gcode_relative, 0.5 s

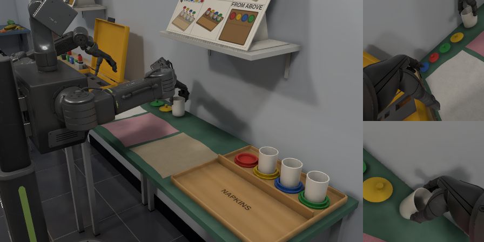R 630 110 76, 0 0 -100, 100 1 0, 56, tips 13 5 106, 20 76 107, 5 72 105, -8 34 48, -18 34 43. L 415 405 182, 0 0 -100, -100 0 0, 81, tips 13 10 103, 18 -89 104, 3 -90 105, -11 -90 102, -24 -88 86. Base. Camera -225 -1116 645, 53 74 -41, 81 -58 0

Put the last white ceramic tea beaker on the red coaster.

T1 G91 G1 X-2.3 Y-19.5 Z25.4 A0.2 B0.0 C-0.3 S41.4
T1 M100 (ring) 0.1 0.9 -1.1
T1 M100 (little) -0.4 1.0 -1.3
